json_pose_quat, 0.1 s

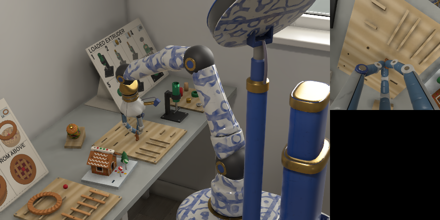R 501 -138 44, 0 -18 -98, 0 98 -18, 1, tips 0 -8 146, 8 4 147, -8 4 146. Base. Camera -475 1357 1085, 44 -76 -48, -88 -48 -4
{"arm": {"position": [0.501, -0.138, 0.044], "rotation": [0.003, 0.002, -0.996, 0.089], "gripper": 0.001, "thumb": [0.000, -0.008, 0.146], "index": [0.008, 0.004, 0.147], "middle": [-0.008, 0.004, 0.146]}, "base": [0.000, 0.000, 0.000]}

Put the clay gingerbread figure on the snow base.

{"arm": {"position": [0.501, -0.136, 0.064], "rotation": [0.002, 0.002, -0.996, 0.088], "gripper": 0.000, "thumb": [0.000, -0.001, 0.142], "index": [-0.003, -0.001, 0.140], "middle": [0.003, -0.001, 0.140]}}
